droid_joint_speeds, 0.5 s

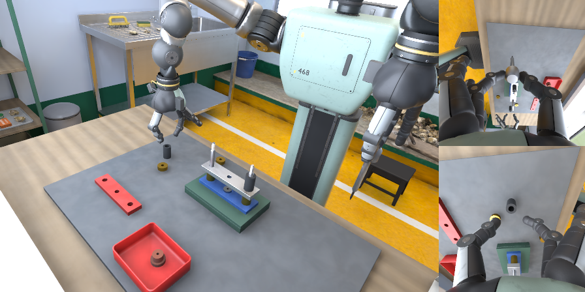R joints 130 48 -133 115 -69 18 -22, 481 -293 97, 0 0 -100, -99 12 0, 39, tips 0 -29 145, 23 103 129, 0 27 147, -23 102 129. L joints 148 28 -131 99 -75 47 -39, 518 212 296, 1 -1 -100, 99 -13 1, 20, tips 0 21 145, 23 -78 145, 0 -17 146, -23 -78 145. Torso joints 674. Base. Camera 998 221 532, -71 -46 -54, -59 81 8

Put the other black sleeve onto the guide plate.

[-0.06, 0.05, 0.02, -0.01, -0.02, -0.04, -0.04, 0.69, 0.000, 0.000, 0.000, 0.000, 0.000, 0.000, 0.000, 0.000, 0.000, 0.000, 0.000, 0.000, 0.00, 0.00, 0.00, 0.00, 0.00, 0.00, 0.00, 0.96, 0.000, 0.000, 0.000, 0.000, 0.000, 0.000, 0.000, 0.000, 0.000, 0.000, 0.000, 0.000, -0.001, 0.000, 0.000, 0.000]
